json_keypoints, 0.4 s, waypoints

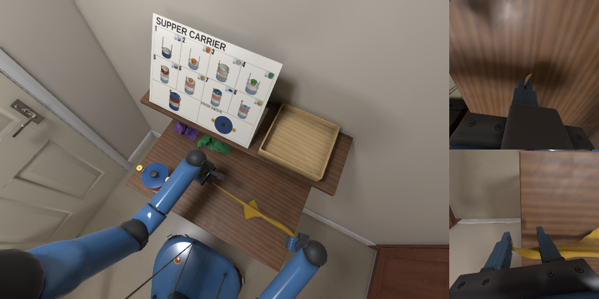R 437 -315 68, 14 3 -99, -18 98 0, 45. L 502 125 70, 0 -16 -99, 99 -14 2, 2. Base. Camera 293 -51 1037, 36 17 -92, 47 -88 2
{"right": {"points": [420.7, -318.0, 186.4, 442.7, -346.9, 67.4, 431.2, -282.4, 67.7]}, "left": {"points": [502.4, 144.3, 188.2, 513.0, 123.0, 70.0, 491.1, 126.2, 69.6]}, "base": [0.0, 0.0, 0.000]}

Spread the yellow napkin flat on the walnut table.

{"right": {"points": [419.7, -328.2, 187.3, 440.6, -363.4, 69.2, 431.8, -293.6, 67.7]}, "left": {"points": [503.1, 151.6, 188.7, 513.1, 134.0, 70.0, 493.2, 136.7, 69.7]}, "base": [0.0, -0.1, 0.000]}
